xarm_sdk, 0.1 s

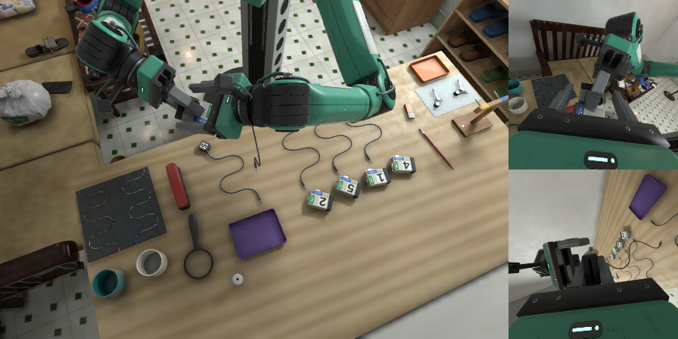R 615 268 375, -8 91 -40, 1 -40 -92, 21. L 620 259 393, 24 -88 -42, -94 -32 13, 76. Camera 835 539 869, -33 -20 -92, -54 84 1
right.set_servo_cartesian([615.4, 268.0, 374.6, -113.3, 1.1, 4.4])
right.set_gripper_position(163)
left.set_servo_cartesian([619.8, 259.1, 392.5, 163.1, -63.9, -56.2])
left.set_gripper_position(586)

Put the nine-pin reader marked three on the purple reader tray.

right.set_servo_cartesian([615.3, 268.0, 374.9, -113.2, 1.1, 4.4])
right.set_gripper_position(0)
left.set_servo_cartesian([620.1, 255.3, 389.6, 163.0, -63.9, -56.0])
